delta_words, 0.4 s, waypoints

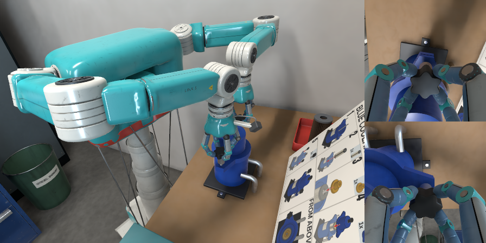R 61 408 458, -1 100 0, -97 0 -24, 30, tips 0 -21 123, 22 0 123, 0 23 123, -22 0 123. L 145 406 611, 0 100 0, 90 0 44, 30, tips 0 22 122, 22 0 122, 0 -21 122, -22 0 122. Base. Camera 596, -6 54 84, 99 12 0

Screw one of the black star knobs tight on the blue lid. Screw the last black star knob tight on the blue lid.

R down 3 ccw 2 close 15t500525486i465500478m503467479r532499479 L down 8 close 14t500479489i470502482m499529483r531502481 B500500500
